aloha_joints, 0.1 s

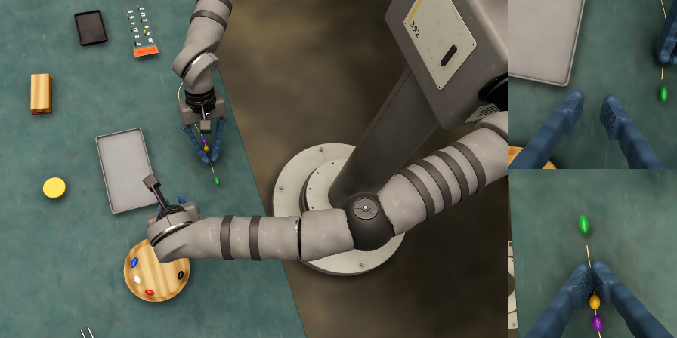R joints 69 29 -85 87 -112 73 -57, 560 -19 16, 1 45 -89, 100 -1 0, 0. L joints 83 16 -106 39 -70 85 -101, 673 83 49, -13 -53 -84, -99 2 14, 20. Camera 752 478 1203, -22 -34 -92, -94 33 10
[1.454, 0.273, -1.849, 0.679, -1.223, 1.483, -1.767, 0.16, 1.213, 0.512, -1.478, 1.510, -1.954, 1.267, -0.994, 0.00]

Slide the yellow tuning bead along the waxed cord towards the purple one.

[1.453, 0.272, -1.849, 0.676, -1.223, 1.485, -1.769, 0.16, 1.205, 0.513, -1.475, 1.508, -1.951, 1.257, -0.997, 0.00]
